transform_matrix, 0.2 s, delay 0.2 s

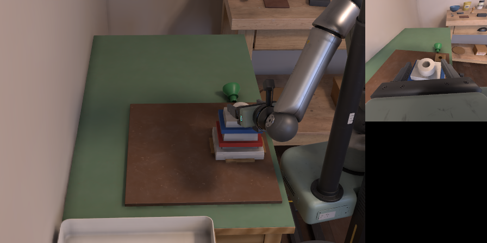R 132 333 996, 92 4 -38, 4 -100 -2, 78. Base. Camera -1019 840 1904, 76 -22 -61, -26 -96 2
matrix: 0.383 0.040 0.923 0.132 0.001 -0.999 0.043 0.333 0.924 -0.015 -0.383 0.996; gripper: 0.078
base: 0.000 0.000 0.000

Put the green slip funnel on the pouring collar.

matrix: 0.409 0.036 0.912 0.123 -0.006 -0.999 0.041 0.329 0.913 -0.022 -0.408 1.018
